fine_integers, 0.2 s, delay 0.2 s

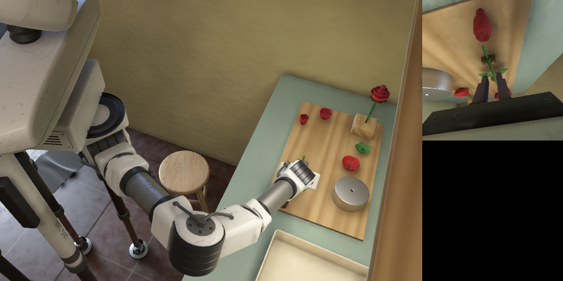R 755 112 57, 19 56 -81, -95 33 0, 18. Base. Camera 527 -522 998, -4 62 -78, 100 7 0
75488,11245,5690,-14994,21037,4881,1817,0,0,0

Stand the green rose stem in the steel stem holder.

75489,11448,3616,-15017,21029,4872,1817,3,-4,-1
